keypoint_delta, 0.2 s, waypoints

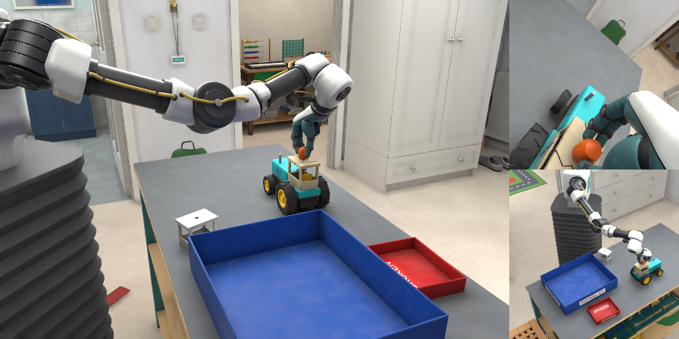R 127 382 1105, 0 100 0, -40 0 92, 20, tips 15 30 124, 24 65 125, 6 64 125, -10 43 56, -22 42 51. Base. Camera 561, -1 37 93, 100 2 0

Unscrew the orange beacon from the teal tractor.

R500500499495501514507501486t500512496i499493498m500495498r500500500l500500500 B500500500
